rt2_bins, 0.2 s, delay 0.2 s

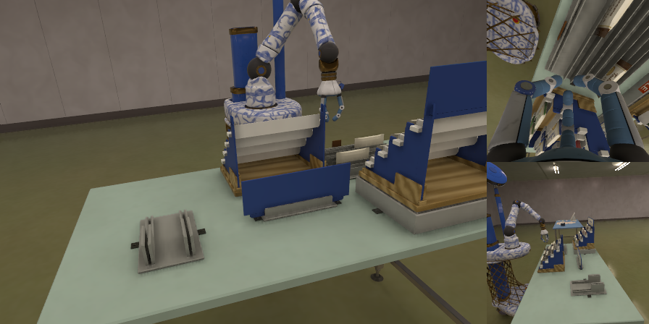R 397 175 153, 10 -1 -100, 99 -5 10, 22, tips 0 -19 147, 16 10 146, -16 10 146. Base. Camera 1552 -500 492, -90 24 -36, 28 96 -7

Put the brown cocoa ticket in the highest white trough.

0 121 142 104 127 126 128 215 128 128 128 128 128 128 128 128 128 128 128 128
